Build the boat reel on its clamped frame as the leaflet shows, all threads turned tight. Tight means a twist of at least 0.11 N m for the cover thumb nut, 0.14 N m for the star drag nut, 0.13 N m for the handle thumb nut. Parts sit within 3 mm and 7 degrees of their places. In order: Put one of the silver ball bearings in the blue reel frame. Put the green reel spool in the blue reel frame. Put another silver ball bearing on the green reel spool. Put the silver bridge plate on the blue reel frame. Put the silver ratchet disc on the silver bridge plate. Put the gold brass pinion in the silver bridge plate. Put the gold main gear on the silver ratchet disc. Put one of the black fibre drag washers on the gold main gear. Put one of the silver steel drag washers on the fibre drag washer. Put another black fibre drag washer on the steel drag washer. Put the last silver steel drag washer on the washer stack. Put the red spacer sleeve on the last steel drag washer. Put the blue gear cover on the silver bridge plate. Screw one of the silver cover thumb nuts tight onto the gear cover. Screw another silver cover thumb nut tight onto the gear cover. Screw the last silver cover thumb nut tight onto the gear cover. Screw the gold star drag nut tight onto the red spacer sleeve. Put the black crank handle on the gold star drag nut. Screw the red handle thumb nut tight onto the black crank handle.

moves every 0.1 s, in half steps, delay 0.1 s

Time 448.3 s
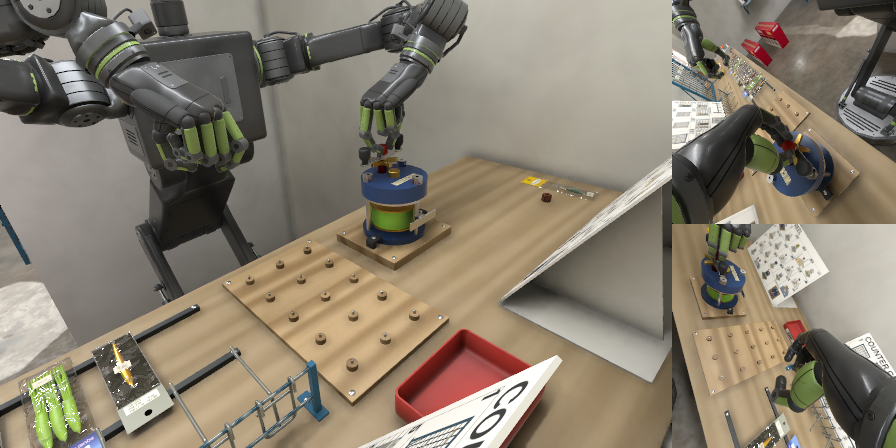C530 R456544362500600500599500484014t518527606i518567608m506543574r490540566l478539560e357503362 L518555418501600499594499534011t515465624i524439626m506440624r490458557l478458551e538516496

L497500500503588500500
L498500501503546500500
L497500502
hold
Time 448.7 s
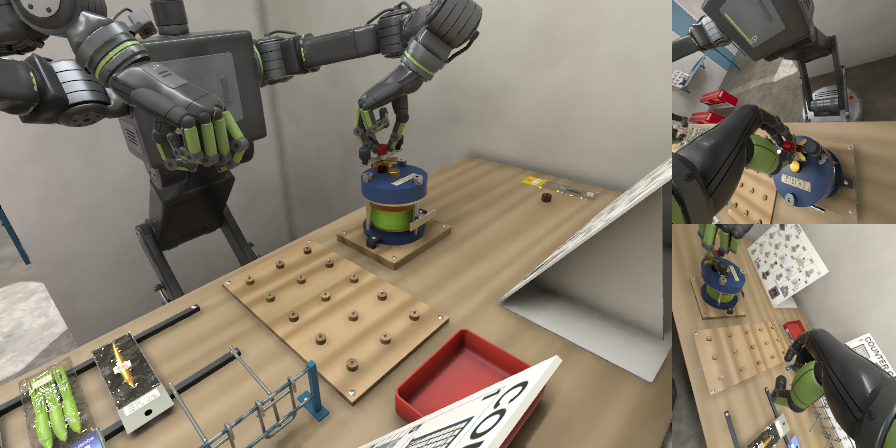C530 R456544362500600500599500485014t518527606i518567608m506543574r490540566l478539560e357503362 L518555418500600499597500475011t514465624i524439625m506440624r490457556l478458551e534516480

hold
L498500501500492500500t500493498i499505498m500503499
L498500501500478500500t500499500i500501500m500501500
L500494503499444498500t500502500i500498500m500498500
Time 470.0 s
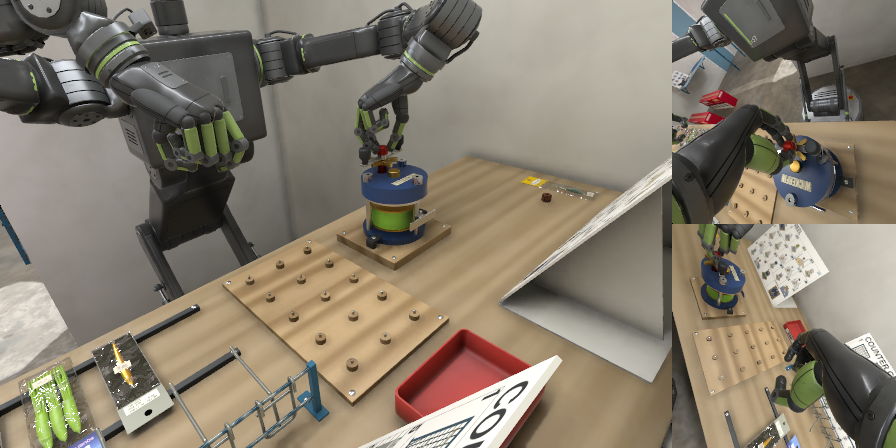C530 R456544362500600500599500485014t518527606i518567608m506543574r490540566l478539560e357503362 L518555418500600499597500475011t516466624i524439625m506440625r490458556l478458551e534517480

L498500501503494500500t498489496i498506498m500506497r500499499
L498500501500480500500t499495499i499502499m500502499
L498494501499442498500t500501500i500499500m500499500r500501500e515494551
L501488502499406498500t501503500i501497500m500497500r500501500
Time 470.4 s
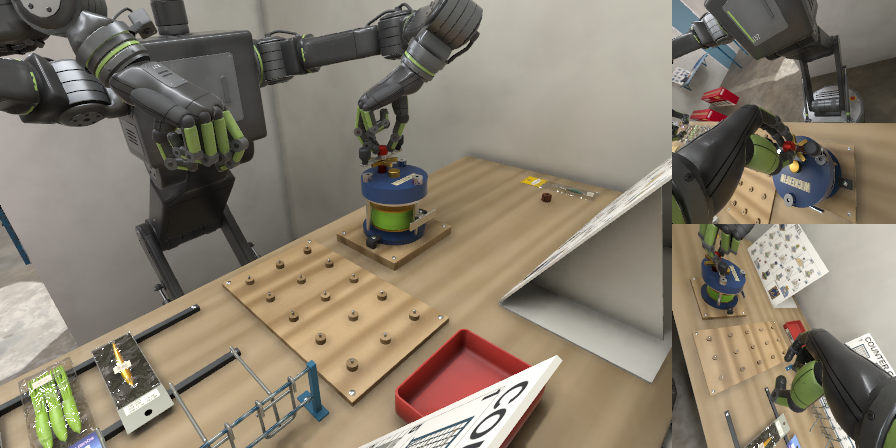C530 R456544362500600500599500484014t518527606i518567608m506543574r490540566l478539560e357503362 L518555418500600500598500481012t516466624i524439625m507440625r490458556l478458551e535517481

L501484504500392500500i500497500m500497500e517488599
L501484504498390501500e510482599
L501490504497392500500t500501500m500498500r500501502l500501501e504482594
L498494504497396500500t499501500r500501504l500500503e497480581
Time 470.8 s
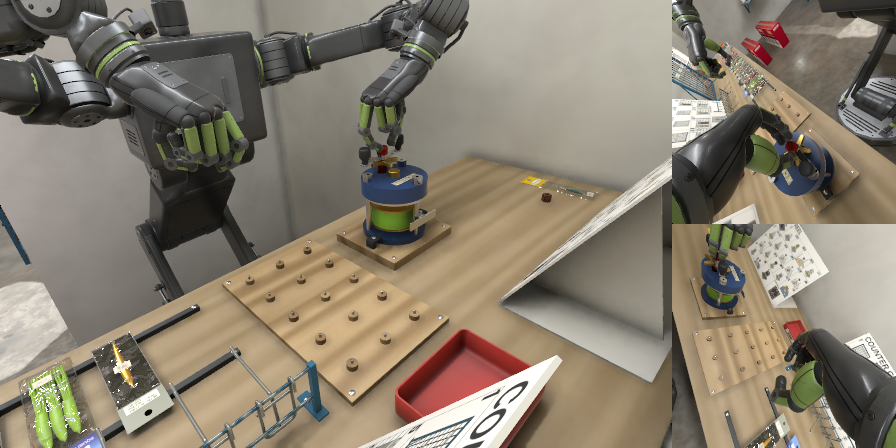C530 R456544362500600500599500484014t518527606i518567608m506543574r490540566l478539560e357503362 L518553418500600501585499553018t516469624i524436625m507437625r490459556l478458551e538514501

L498496504497402500500r500501507l500501504e491472563
L498496504497412500500
L497494502497416500500r500500504l501503504e487462527
L497496502500418500500r500500502l501502503
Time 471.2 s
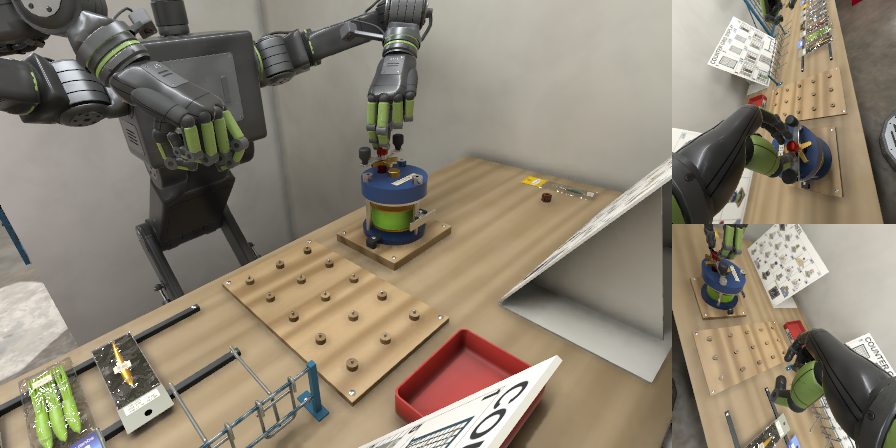C530 R456544362500600500599500484014t518527606i518567608m506543574r490540566l478539560e357503362 L518553419500600500528500596019t516470624i524436625m507436625r490460563l478459555e537509515

L497496502500418500500r500500502l501501503
L497498500499414498500r500500502
L497496500497410500500
L496496501498406501500l500500501e489468437
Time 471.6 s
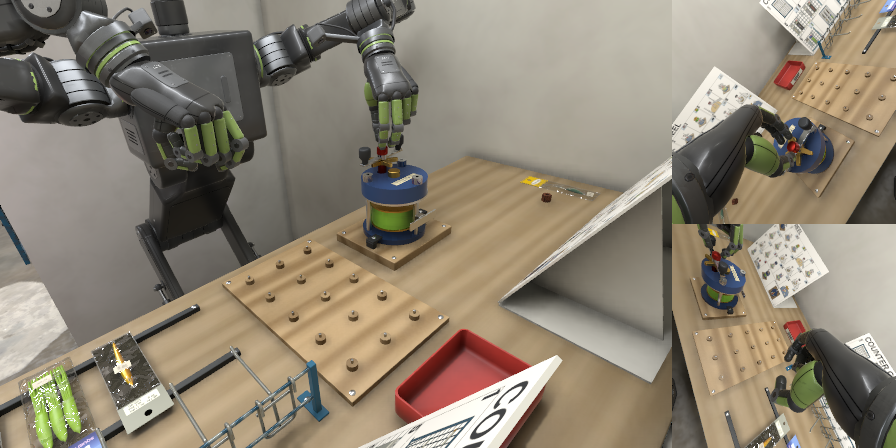C530 R456544362500600500599500485014t518527606i518567608m506543574r490540566l478539560e357503362 L518553419500600500466500594019t516470624i524436625m507436625r490460565l479461559e534500514

L496500501500398500500
L496506501500392500500
L496510501500388500500e464462390
L496512501502396499500e462472397
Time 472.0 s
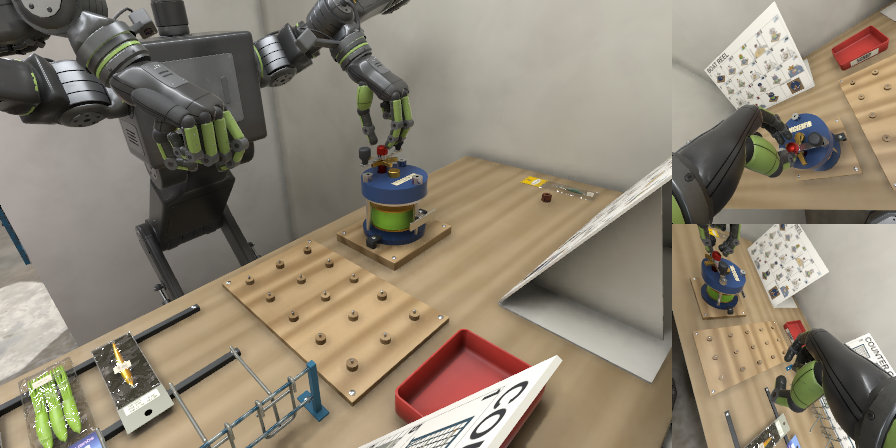C530 R456544362500600500599500485014t518527606i518567608m506543574r490540566l478539560e357503362 L517554419499600499411500546019t516470624i524436625m507436625r490460566l479461559e531493498

L496508501502434499500
L497504502502476499500
hold
L501498504
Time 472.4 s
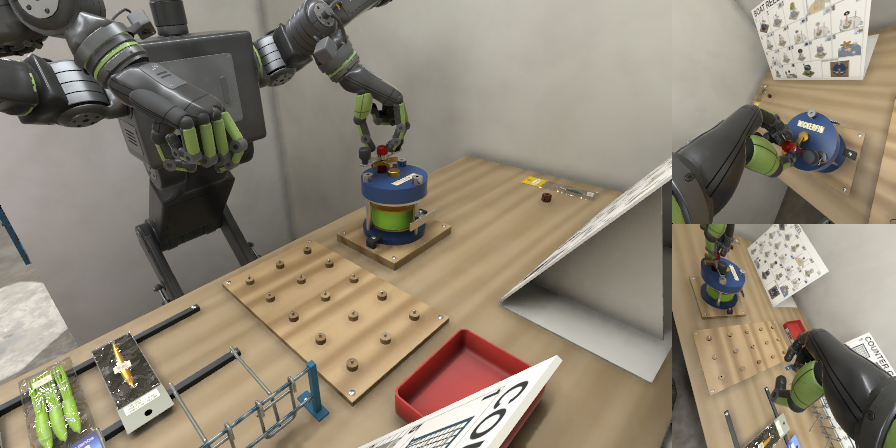C530 R456544362500600500599500484014t518527606i518567608m506543574r490540566l478539560e357503362 L517556418500600500400500497019t516470624i524436625m507436625r490460566l479461559e525489484

hold
hold
L501498502500506500500t499497500i500505500m500505500
L501498502500514500500
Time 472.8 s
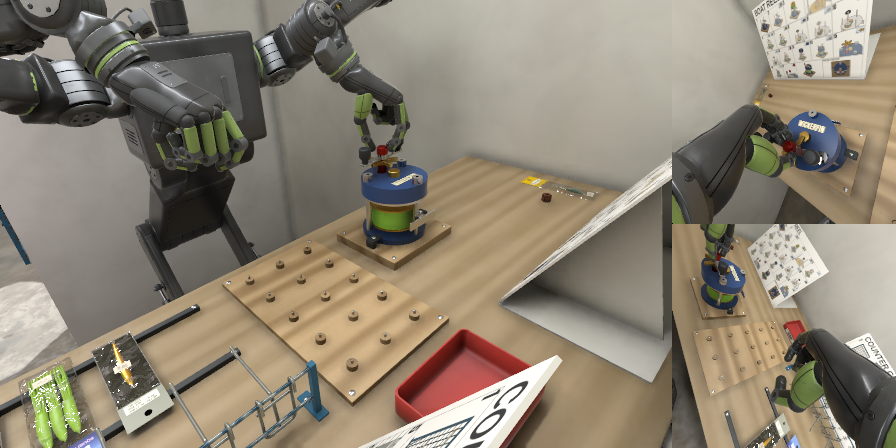C530 R456544362500600500599500484014t518527606i518567608m506543574r490540566l478539560e357503362 L517556419500600500400500498019t515470624i524436625m507436625r490460566l479461559e525489483

L501498504500524500500t500497500i500505500m500505500
L501498504500536500500t500501500i499501500m500501500
L501498504501564502500t501494498i499503498m499503498r500500499l500500499
L501498504501592502500t501488496i498506498m499505497r500500497l501500497e531526591
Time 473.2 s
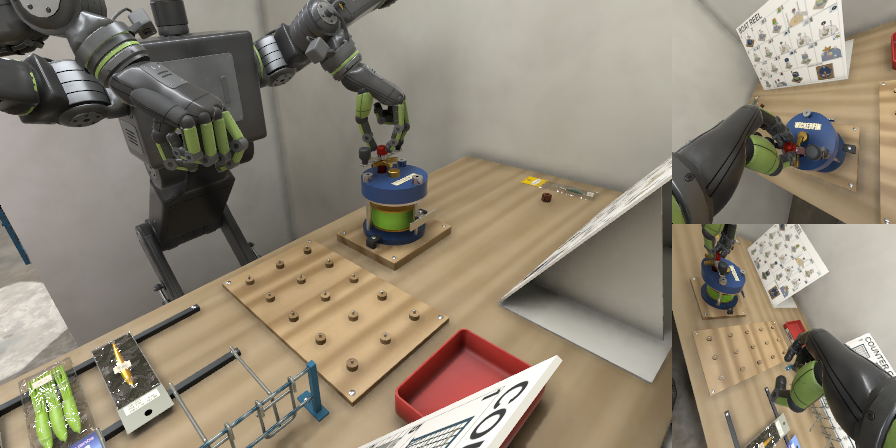C530 R456544362500600500599500485014t518527606i518567608m506543574r490540566l478539560e357503362 L517556419500600501402500521014t515469624i524439626m507440626r490460566l479461559e527490488

L502498503498606501500t501487496
L502498503500606500500t500487496i499508498m500505498r500500497l501499497
L502498503500598500500t500486496i499508497r500500497l501500497e518544579
L504500502500590500500t499486496i499509497m500506498r500500497l500500498
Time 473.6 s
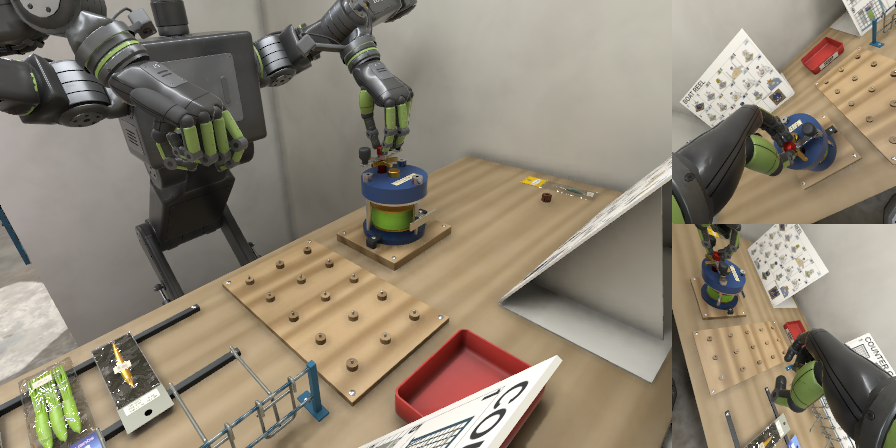C530 R456544362500600500599500484014t518527606i518567608m506543574r490540566l478539560e357503362 L517556419500600501445499583011t516466623i524439626m506441624r490460563l479461556e534499507

L504500502498586501500r500500497l500500498
L504500502500584503500r500499497l500500498
L504502502501582502500
L503502500500584500500r500499498l500499498
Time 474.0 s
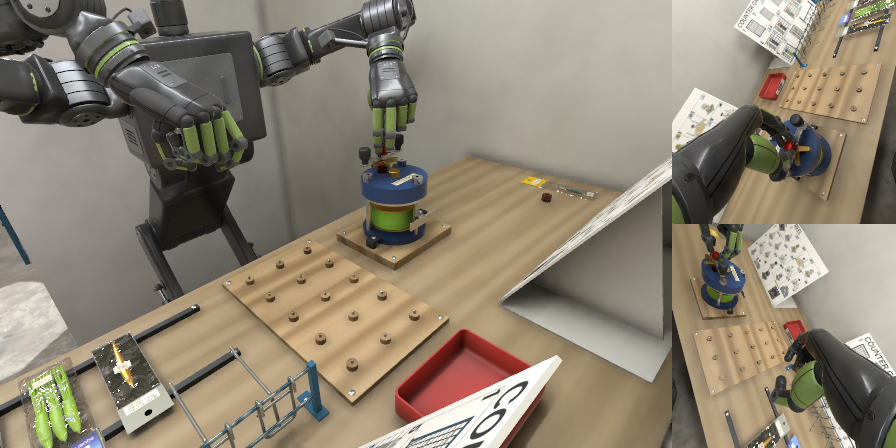C530 R456544362500600500599500484014t518527606i518567608m506543574r490540566l478539560e357503362 L517555419500600500506500600011t516466624i524440625m506441625r490460559l479461553e536507516

L503502500501586502500
L503502500501590502500
L502502499501598502500t498487496i498510497r500499499l500499499
L500502500501604502500
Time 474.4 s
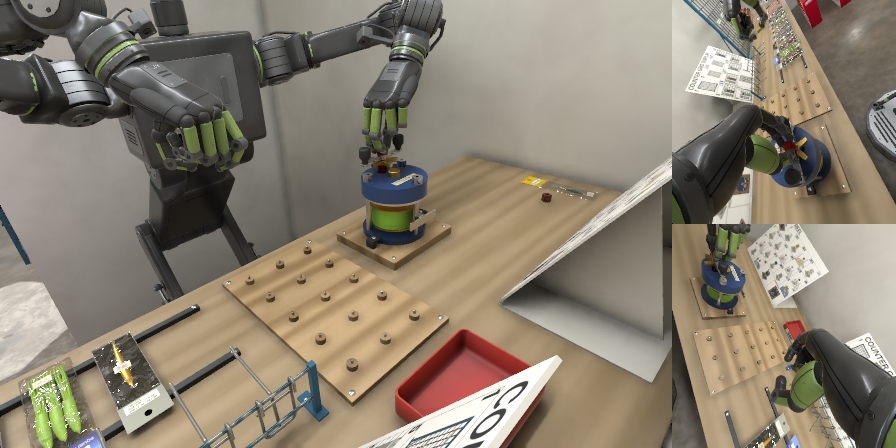C530 R456544362500600500599500484014t518527606i518567608m506543574r490540566l478539560e357503362 L518555418501600500566500575011t516466624i525439626m506441625r490459557l479460552e538513510

L500502500502608503500e494514403
L499502498502608503500r499499499l500499500
L497502500503608500500e476502396
L497502500503588500500
